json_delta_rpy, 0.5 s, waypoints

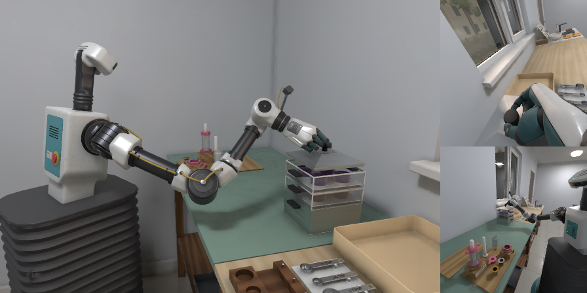R 531 -683 266, 74 -34 -57, -42 -91 0, 15, tips 15 26 124, 15 67 125, 7 45 62, -10 43 56, -22 42 51. Base. Camera -430 -1149 521, 70 67 -25, 69 -72 -1

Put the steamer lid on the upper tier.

{"arm": {"position": {"x": 0.0, "y": 0.1, "z": -14.4}, "rotation": {"roll": -0.5, "pitch": -0.4, "yaw": 0.0}, "grip": 0.01, "thumb": {"thumb_x": 1.9, "thumb_y": 17.7, "thumb_z": -5.0}, "index": {"index_x": 2.4, "index_y": -16.2, "index_z": -4.8}, "middle": {"middle_x": 0.0, "middle_y": 0.0, "middle_z": -0.1}, "ring": {"ring_x": -0.1, "ring_y": 0.2, "ring_z": -0.2}, "little": {"little_x": 0.5, "little_y": -0.4, "little_z": 0.0}}, "base": {"forward": 0.1, "left": -0.1, "turn_left": 0.0}}
